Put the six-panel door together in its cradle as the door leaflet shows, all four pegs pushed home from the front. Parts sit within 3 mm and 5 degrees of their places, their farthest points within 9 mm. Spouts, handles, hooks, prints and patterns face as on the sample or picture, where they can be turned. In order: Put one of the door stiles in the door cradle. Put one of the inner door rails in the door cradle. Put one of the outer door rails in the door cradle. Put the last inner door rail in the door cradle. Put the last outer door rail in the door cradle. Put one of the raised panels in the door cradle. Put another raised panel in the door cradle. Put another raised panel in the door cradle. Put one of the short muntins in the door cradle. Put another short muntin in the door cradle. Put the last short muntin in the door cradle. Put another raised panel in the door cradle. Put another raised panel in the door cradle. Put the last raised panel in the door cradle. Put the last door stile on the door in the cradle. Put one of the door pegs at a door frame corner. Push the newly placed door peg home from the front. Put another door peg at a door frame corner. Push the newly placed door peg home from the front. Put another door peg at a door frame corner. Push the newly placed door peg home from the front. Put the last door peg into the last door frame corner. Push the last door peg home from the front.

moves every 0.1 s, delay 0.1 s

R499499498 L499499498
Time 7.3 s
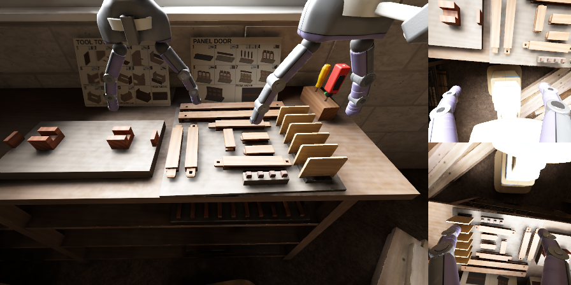C545 R534536304500600500401500486126t500426646i500574647e578471268 L473543322500600500599500514126t500575646i500426647e451483264 E492544

B500499506
B501496519
B501492536
R500499500 B502489551
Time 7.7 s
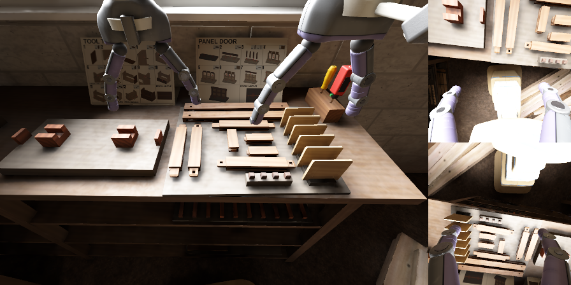C545 R534536304500600500401500486126t500426646i500574647e578472267 L473543322500600500599500514126t500575646i500426647e452483264 E492544

B502487560
B503487561
B502489555
B502491543
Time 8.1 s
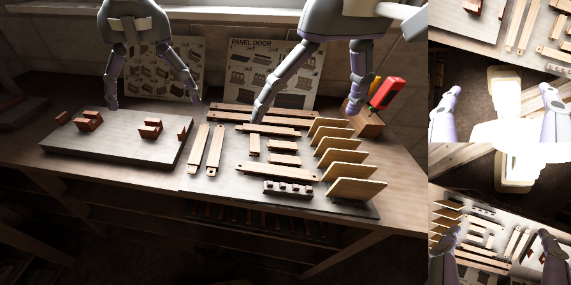C545 R534536304500600500401500486126t500426646i500574647e578472266 L473543322500600500599500514126t500575646i500426647e451483264 E492544

B501494526
B500497512
B501496515
B502491531
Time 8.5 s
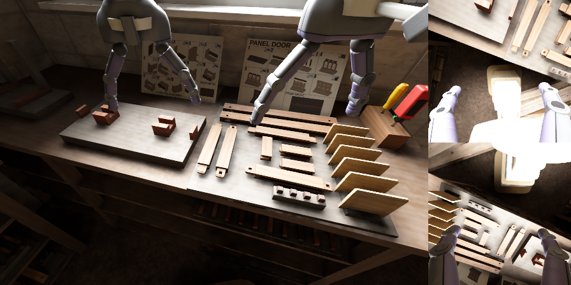C545 R534536304500600500401500486126t500426646i500574647e578471268 L473543322500600500599500514126t500575646i500426647e451483264 E492544

B504487547
B505484557
B505483561
B504484558
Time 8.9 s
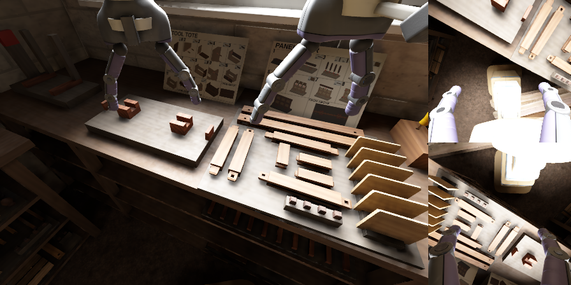C545 R534536305500600500401500486126t500426646i500574647e578472266 L473543322500600500599500514126t500575646i500426647e451483265 E492544

B503487546
B502491532
B501496514
hold
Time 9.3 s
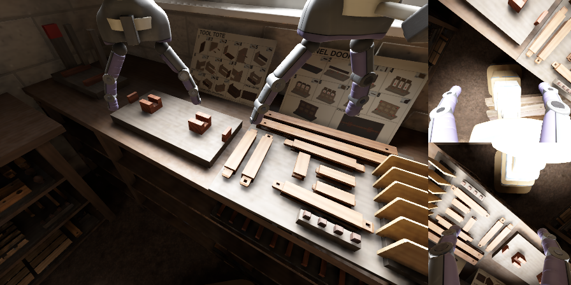C545 R533536304500600500401500486126t500426646i500574647e577471268 L473543322500600500599500514126t500575646i500426647e451483264 E492544

hold
hold
hold
R503502502501499500500t500505500i500494500
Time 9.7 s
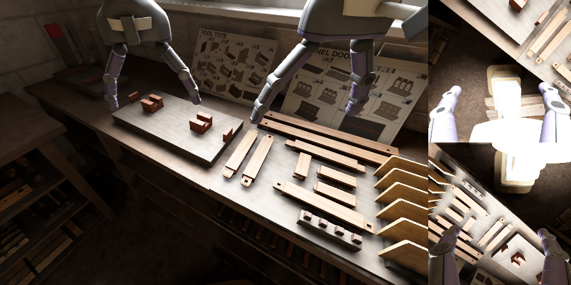C545 R534536304500600500401500486126t500426646i500574647e578471268 L473543322500600500599500514126t500575646i500426647e451483264 E492544

R508507507502497501500t500512500i500488500e509503503
R516514514503494502500t500511500i500489500e519506507
R523520521504491503500t500510499i500490499
R529526528505488503500t500507500i500489500
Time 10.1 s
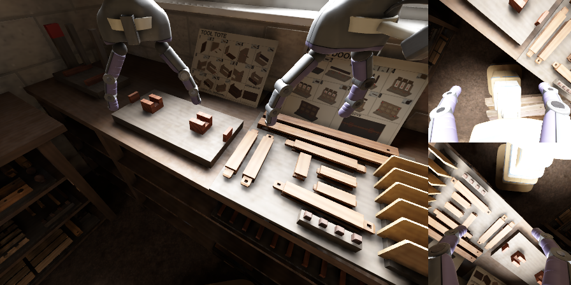C545 R538540308498600502402499481110t500436646i500563647e583473270 L473543322500600500599500514126t500575646i500426647e451483264 E492544

R535530532506487504500t500506500i500489500
R536532533506486504500t500505500i500488500e538528520
R536532534507486504500t500506500i500489500e536531520
R536532535507486503500t500507500i500489500e533532516
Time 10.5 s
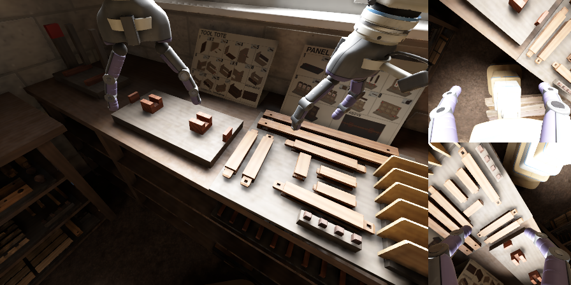C545 R553555324490599509408494460087t500445646i500548647e598482277 L473543322500600500599500514126t500575646i500426647e451483264 E492544

R536532534507486503500t500508500i500488500e530533513
R537532534507486503500t500508500i500490500e528535512
R536531534507487504500t500508500i500495500e523534511
R536531534507487504500t500508500i500497500e520536511
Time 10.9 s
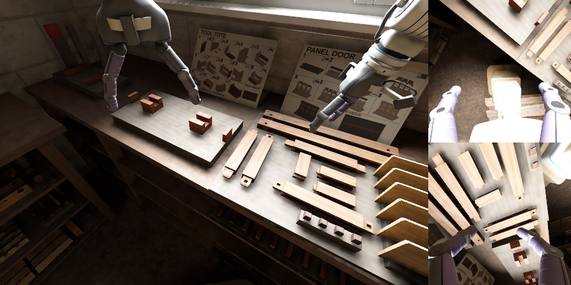C545 R569570340481597515419493441065t500455646i500536647e611496283 L473543322500600500599500514126t500575646i500426647e451483263 E492544

R536532534508487503500t500508500e516538512
R537532535508486503500t500503500i500492499e509536514
R537531535507486503500t500513498i500478495e501533517
R536531534507487503500t500504499i500495499e493529520
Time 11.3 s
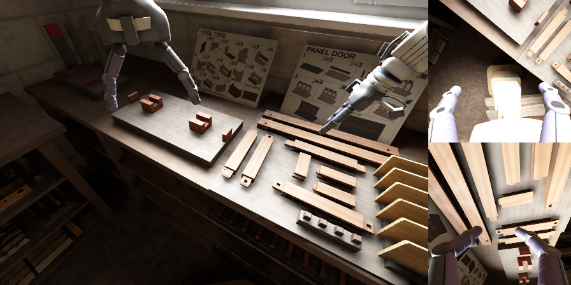C545 R585584355472594519434495425052t500463646i500531646e618512288 L473543322500600500599500514126t500575646i500426647e450483263 E492544

R534530533507488504500t500501500i500507501e485527524
R529528528506490503500e478526527
R520525520505492502500
R510519511504495501500
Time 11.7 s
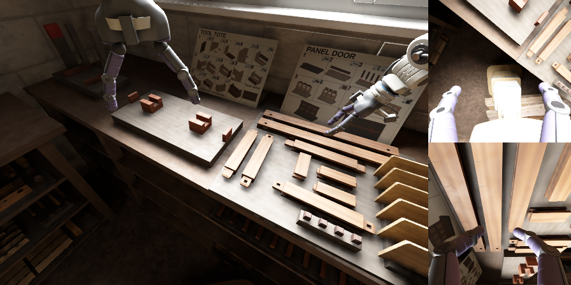C545 R598598369463591520448498415049t500466646i500532646e612523297 L473543322499600500599501514126t500575646i500426647e450483263 E492544

R502512503
R500506499
hold
hold
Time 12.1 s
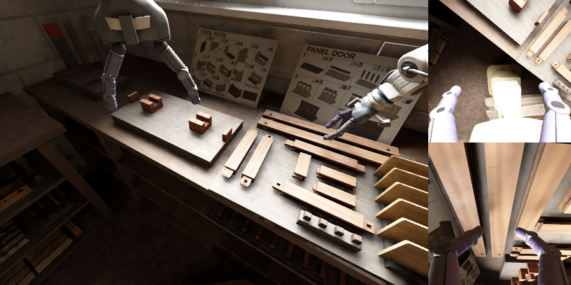C545 R601603371462590521450500413051t500466646i500534647e609529300 L473543322499600500599501514126t500575646i500426647e450483263 E492544

hold
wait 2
R498497497
R497496496
R497496496
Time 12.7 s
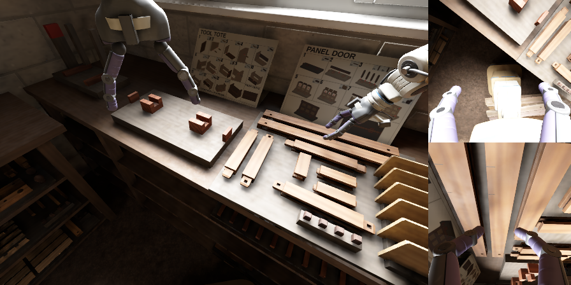C545 R600603371462590522450500413051t500466646i500534647e609529300 L473543322499600500599501514126t500575646i500426647e450483263 E492544

hold
hold
R498506499
R498515499
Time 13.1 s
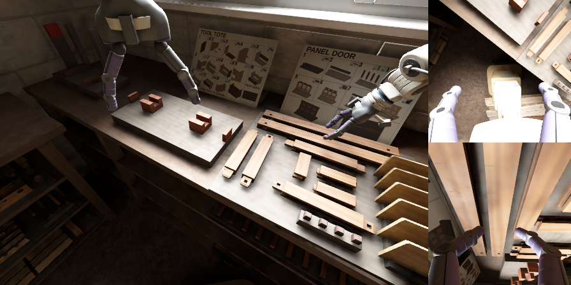C545 R600603370462590522450500413051t500466646i500534647e610528300 L473543322499600500599501514126t500575646i500426647e450483263 E492544

R498522499500500499500
R499525499
R499521499
R499514498
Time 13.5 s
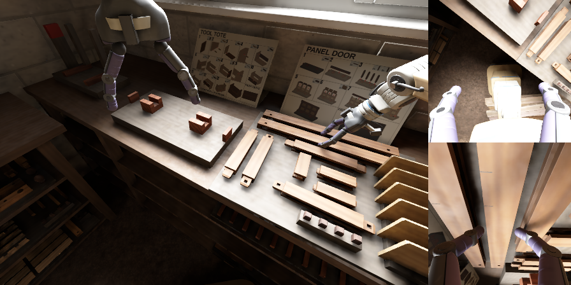C545 R600613371463590521450500413051t500466646i500533647e609534301 L473543322499600500599501514126t500575646i500426647e450483263 E492544

R498507497
hold
hold
R499504498i500503501
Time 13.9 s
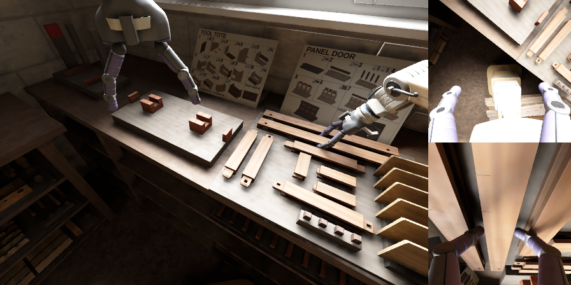C545 R600615371462590521450499413049t500466646i500531646e608536302 L473543322500600500599500514126t500575646i500426647e451483263 E492544

Rt500505500i500497501
hold
Rt500505500i500496500
Rt500499500i500496500
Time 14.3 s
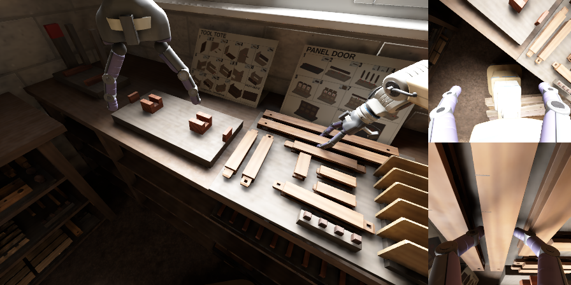C545 R600615371462590520450498413044t500469646i500530646e608536303 L473543322500600500599500514126t500575646i500426647e451483264 E492544

Ri500496500
Rt500507499i500492499
Rt500521494i500473491
Rt500532487i500457480
Rt500533485i500453475
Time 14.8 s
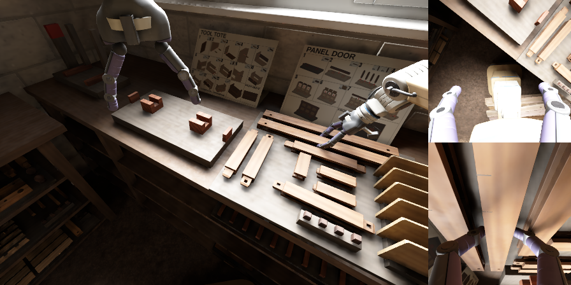C545 R600615371462590520450498413040t500472646i500528646e608536303 L473543322500600500599500514126t500575646i500426647e451483264 E492544

Rt500533485
hold
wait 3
R499496498 L501503500501499497500t500488500i500512500
R499488498 L504507503502498492500
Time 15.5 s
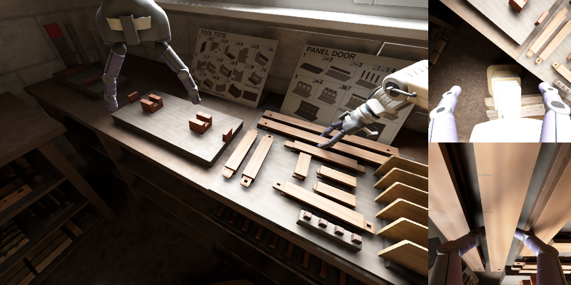C545 R600615371462590520450499413038t500473645i500527645e608536302 L473543322499600500599501514126t500575646i500426647e451483263 E492544

R499472499 L508514507503496485500t500489500i500511500
R498458498 L512522510505493479500t500493499i500510499
R496453497 L515527514507492474500t500494500i500511500
R493452497501499499500 L519531518508491469500t500495500i500511500
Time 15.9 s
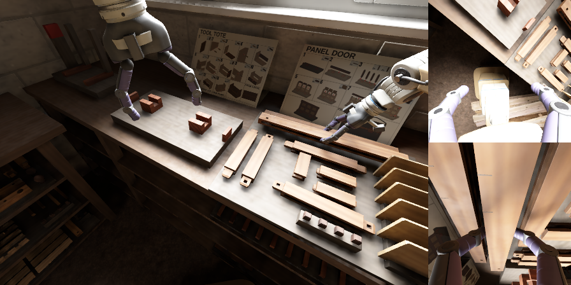C545 R599606371463590521450500413038t500473645i500528645e609530300 L477549326519598505596480519103t500560646i500440647e433485270 E492544

R479460495502497498500 L522532519508490468500t500494500i500512500
R464468492503496496500 L524533518508489467500t500493500i500512500
R452475489502495496500 L524533517508490467500t500492500i500512500
R443479488500495497500 L523534517508490466500t500492500i500511500
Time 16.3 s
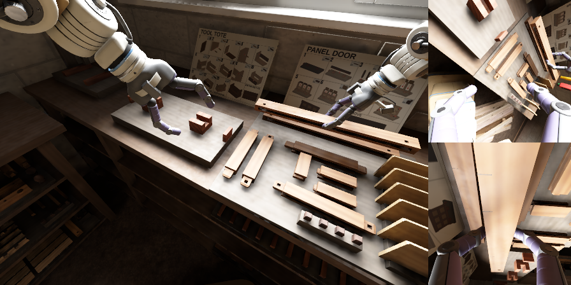C545 R592590369465591523453504412038t500473645i500528645e611520297 L489563334558579521574438527081t500553646i500455647e406506281 E492544

R439487489495497501500 L523535518508490466500t500492500i500505500
R438494489490499505500 L523535518508490468500t500492500i500504500e491580504
R439499488488500507500 L523532516507491472500t500492500e506573502
R438501487487501508500 L522528514507492476500t500498499i500505499
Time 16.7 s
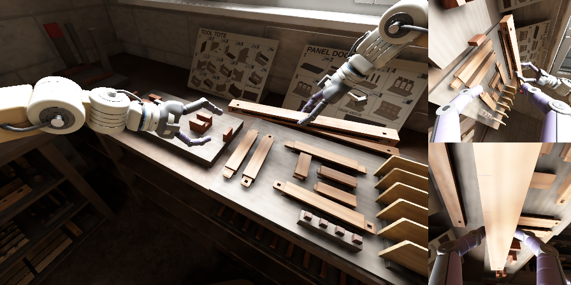C545 R566584365464592515457498410038t500473645i500528645e605516300 L500577344583541538532409526062t500543646i500464647e396538284 E492544

R439500488487501508500 L518517510505495485500t500488498i500521495
R439501488487501508500 L514508506t500496499i500506499
R446501489488501507500 L508502502t500498501i500495501
R453501490490501506500 L503500499500500499500
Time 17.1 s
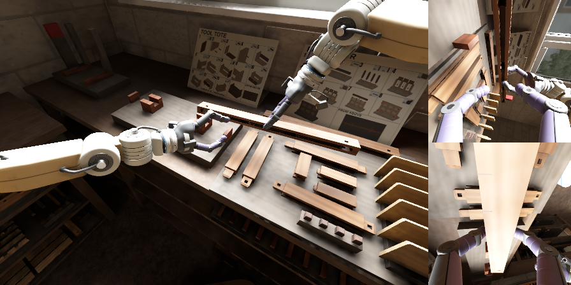C545 R543585361455589500457479412038t500473645i500528645e589519307 L507584349587519546509403522042t500534645i500475645e402556285 E492544

R467500492493501504500
R480498494496501503500
R492498496 L501499498
hold
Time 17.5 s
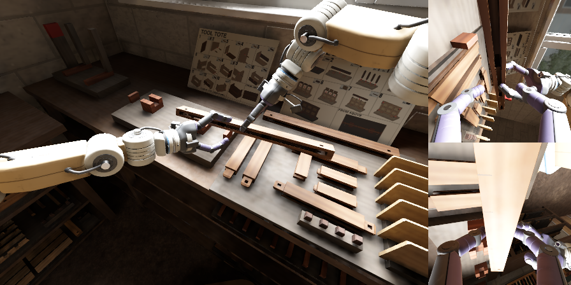C545 R524586357448585488458463417038t500473645i500527645e577521310 L509585349587518546508403522052t500535646i500466646e403557285 E492544

R500499497
hold
R500498497
hold
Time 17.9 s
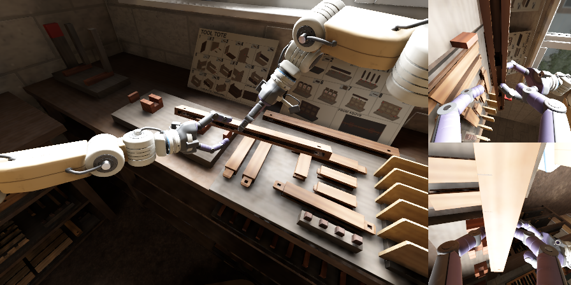C545 R523586357448585488458463417038t500473645i500527645e576522311 L509585349587518546508403522053t500535646i500466646e403557285 E492544

R501498496 L499497498
R502499496 L499497497
hold
hold
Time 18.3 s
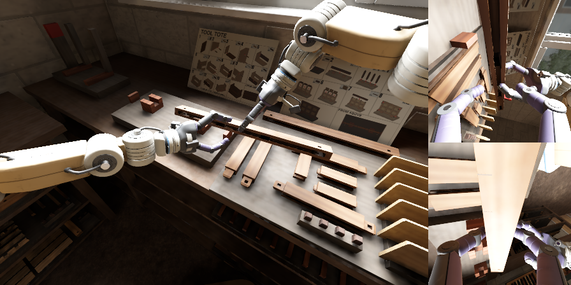C545 R524587357448585488458463417038t500473645i500527645e577522310 L509584349587518546508403522053t500535646i500466646e403557285 E492544

hold
L504500501501500500500t500495500i500505500
L510502503502500500500
L519504506502500500500t500494500i500505500
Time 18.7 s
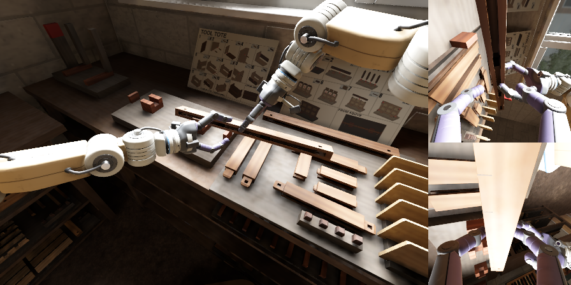C545 R524587357448585488458463417038t500473645i500527645e577522310 L509584349587518546508403522052t500535646i500466646e404557285 E492544

L524505509502500499500t500494500i500505500
L521503508t500494500i500505500
L513501505501500500500t500494500i500505500
L506500502t500494500i500505500
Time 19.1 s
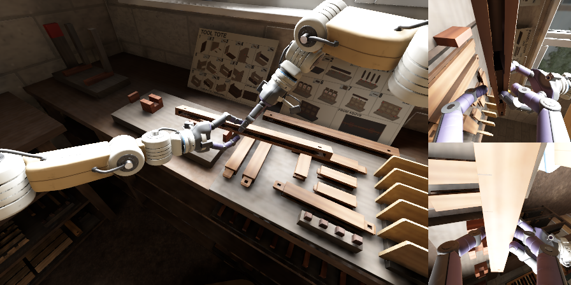C545 R524587357448585488458463417038t500473645i500527645e577522310 L518587353587516546508402519037t500526646i500473647e413560287 E492544

Lt500494500i500505500
Lt500494500i500505500
L499498498t500499500i500505500
Li500505500
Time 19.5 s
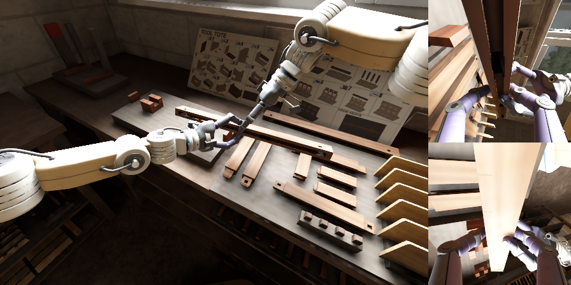C545 R524587357448585488458463417038t500473645i500527645e577522310 L520587354587516546508402519025t500520647i500479647e415561288 E492544

Lt500486495i500517494
Lt500473487i500533483
Lt500465480i500544471
hold
Lt500466481i500544471
Lt500467481
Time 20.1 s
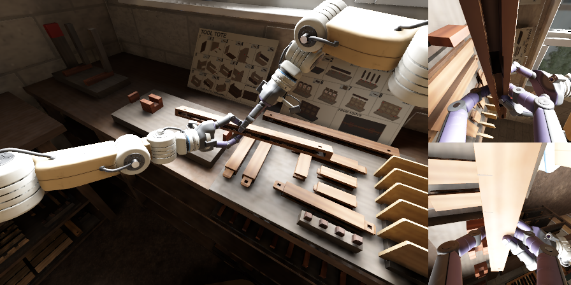C545 R524587357448585489458463417038t500473645i500528646e577522310 L520587354587516546508402519019t500517646i500481646e415561288 E492544

hold
Rt500525491i500462484
Rt500509498i500486497
Rt500499500i500501500
Rt500497500i500502500
Rt500495500i500504500
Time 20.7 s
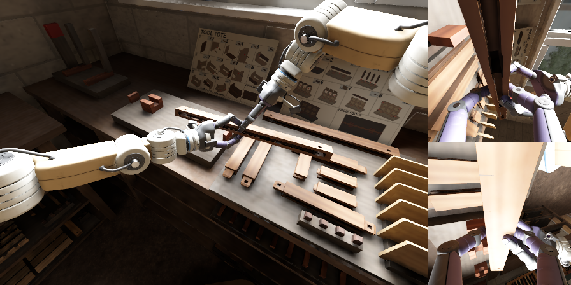C545 R524586357448585489458463417041t500472646i500529646e577522310 L520587354587516546508402519019t500517645i500481646e415561288 E492544

Rt500492500i500507500
hold
Ri500504500
Ri500501500
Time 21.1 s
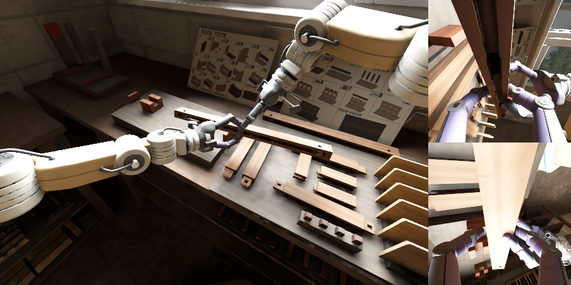C545 R524586357448585488458463417054t500465646i500536646e577522310 L520588354587516546508402519019t500516645i500481646e415561288 E492544

hold
hold
R502495497
R505489498
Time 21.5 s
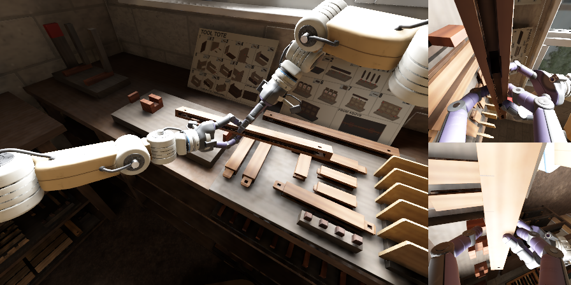C545 R524586357448585488458463417057t500463646i500537646e577522310 L520588354587516546508402519019t500516645i500481646e415561288 E492544

R511481500
R513476500
R511479499
R507486498
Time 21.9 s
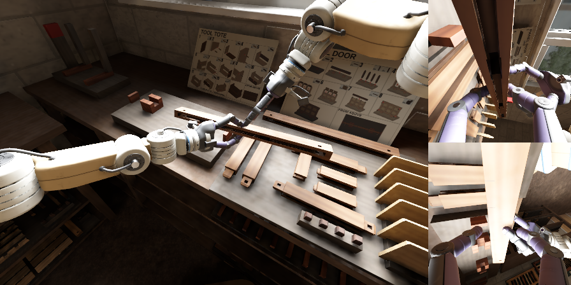C545 R528579358448585489458463417057t500463646i500537646e576517309 L520588354587516546508402519019t500516645i500481646e415561288 E492544

R503493498 Lt500468483
hold
hold
hold
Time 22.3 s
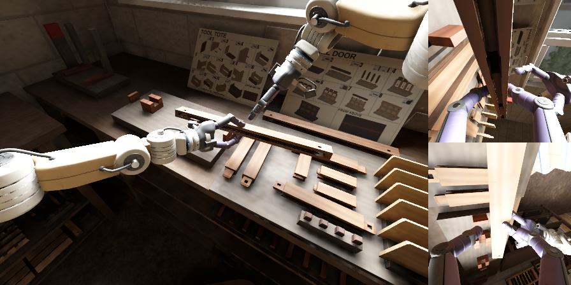C545 R530576359448585488458463417057t500463646i500537646e575515309 L520588354587516546508402519019t500516645i500481646e415561288 E492544

hold
hold
R499500496
hold
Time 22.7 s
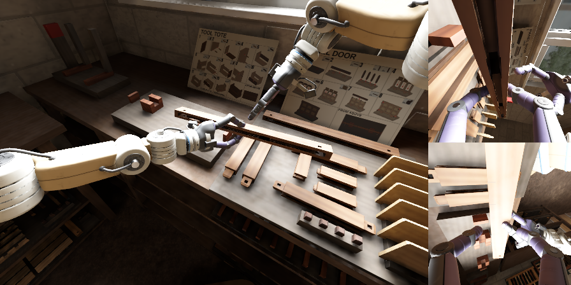C545 R530576359448585488458463417057t500463646i500537646e575515309 L520588354587516546508402519019t500516645i500480646e415561288 E492544

R499500496
hold
hold
R499499497 Lt500469483i500546470 B501501499
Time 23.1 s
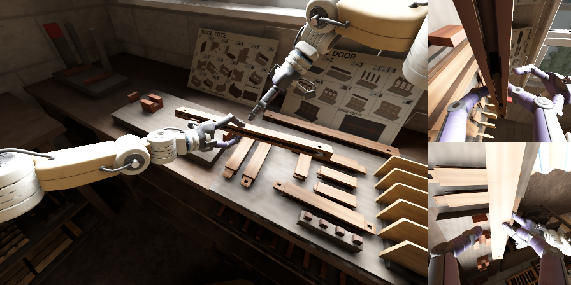C545 R530576359448585488458463417057t500463646i500537646e576515309 L520588354587516546508402519019t500516645i500480646e415561288 E492544

B505507490
B512517474
B521527457
B527534445
